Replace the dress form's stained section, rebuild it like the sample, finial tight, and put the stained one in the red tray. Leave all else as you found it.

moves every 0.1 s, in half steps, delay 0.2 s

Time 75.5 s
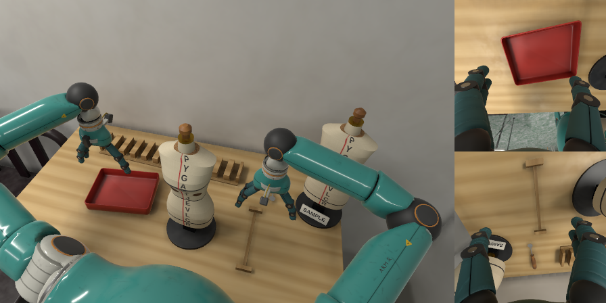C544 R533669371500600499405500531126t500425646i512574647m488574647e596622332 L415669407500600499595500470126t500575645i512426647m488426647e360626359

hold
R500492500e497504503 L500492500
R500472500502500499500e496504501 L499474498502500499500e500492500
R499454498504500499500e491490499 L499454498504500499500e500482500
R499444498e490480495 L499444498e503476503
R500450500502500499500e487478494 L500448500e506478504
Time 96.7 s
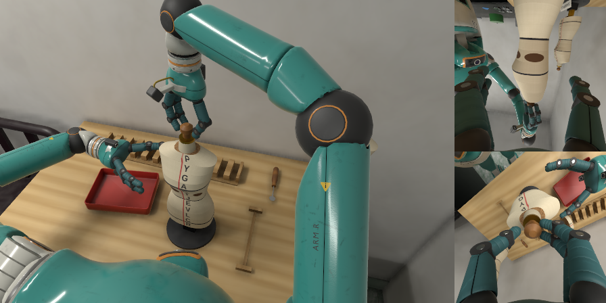C544 R483605377500600500433500574030t500476645i512523646m488523647e536558324 L459644383594501466534500594126t500575645i512426647m488426647e355638347

R501500502498612501500e499502503
R498498501500612500500e500500500
R497500499500614500500e500500500
R500502500500614500500e499500503
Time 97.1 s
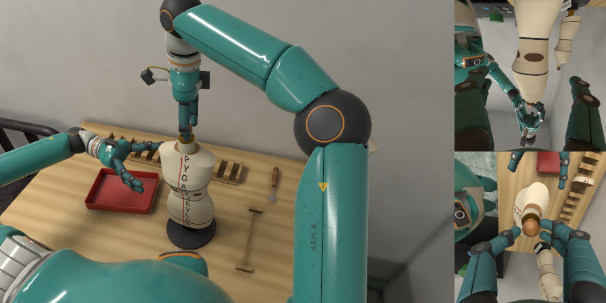C544 R483605377500600500510500599030t500476645i512523646m488523647e535557324 L459644383594501466534500594126t500575645i512426647m488426647e355638347

R500500500500614500500e501502504
R499500503500614500500
R499500503498612501500e495502504
R498498501500608500500
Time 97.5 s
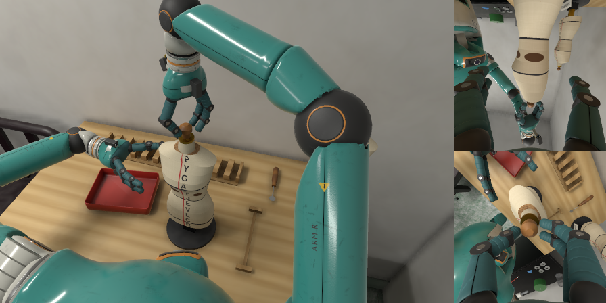C544 R483605377500600500582500557030t500476645i512523646m488523647e536557324 L459644383594501466534500594126t500575645i512426647m488426647e355638347

R500502500500570500500
R500500500500526500500
hold
hold
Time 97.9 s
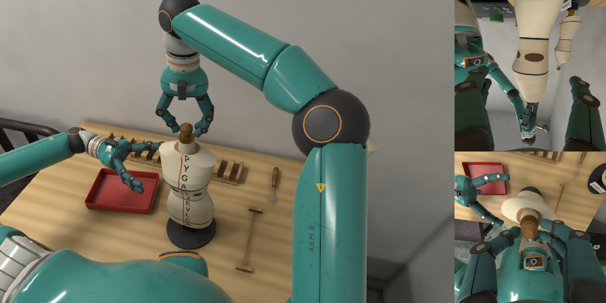C544 R483605377500600500600500497030t500476645i512523646m488523647e535557323 L459644383594501466534500594126t500575645i512426647m488426647e355638347

Rt500503500i500497500m500497500
Rt500504500i500495500m500495500e505506507
R500500500500498500500t500504500m500495500
R502500499500494500500t500504500i500495500m500495500e506508511
R502500499500482500500t500499500i500495500m500495500
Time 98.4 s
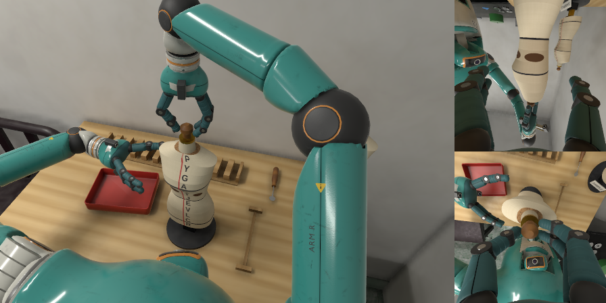C544 R482605377500600500600500497026t500478645i512521646m488521647e535557324 L459644383594501466534500594126t500575645i512426647m488426647e355638347

R500500500500466500500t500501500i500499500m500499500
R500500500500436500500t500506499i500497499m500497499
R500500500500406500500t500512496i500494497m500495497e509514512
R502500499500392500500t500514494i500490496m500492496
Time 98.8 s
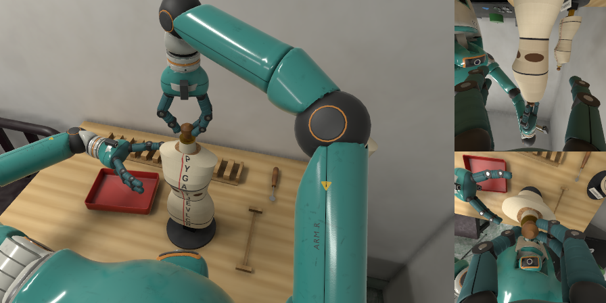C544 R483605377500600500599500511022t500478646i512517647m488517647e536559325 L459644383594501466534500594126t500575645i512426647m488426647e355638347

R502500499502390499500t500513495e510516515
R502498499502390499500i500489496m500491497e508512510
R501498497500390500500
R502500499500390500500e508518516
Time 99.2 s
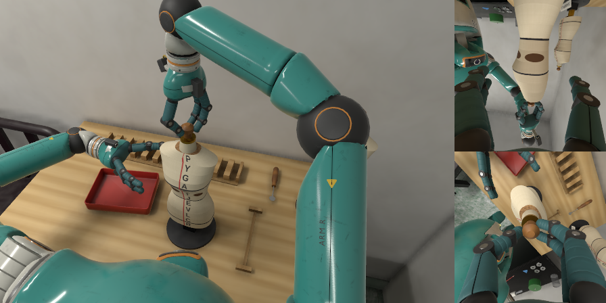C544 R483605377500600500564500577019t500481645i512518646m488516646e538563329 L459644383594501466534500594126t500575645i512426647m488426647e355638347

R502498499500390500500
R503498501500390500500e506516511
R503500501500390500500
R500500500502390499500
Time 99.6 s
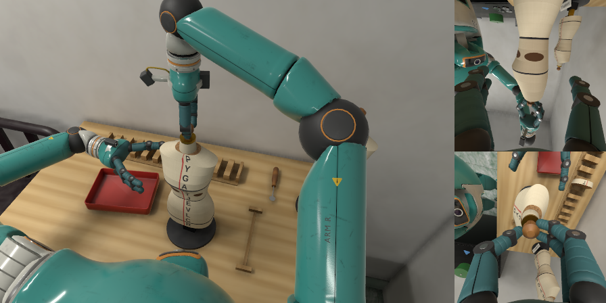C544 R483605376500600500486500599019t500481645i512517646m488516646e540566331 L459644383594501466534500594126t500575645i512426647m488426647e355637347

R501500502502390499500e500516513
R501500502499390498500e496508506
R500500500499390498500e494498500
R500498500500390500500e499498498
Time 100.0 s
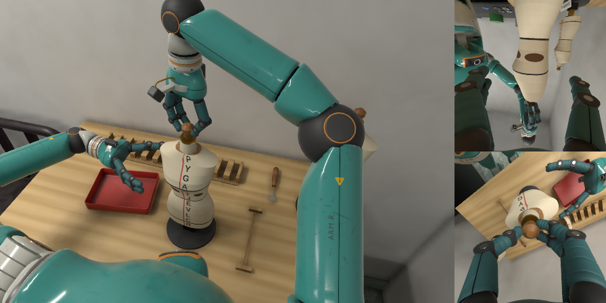C544 R483605377499600500417499556019t500481645i512517646m488516646e541570334 L459644383594501466534500594126t500575645i512426647m488426647e355638347

R501498502500390500500e500502500
R501498502500390500500e497498499
R501498502502390499500
R500498500502390499500e500500500
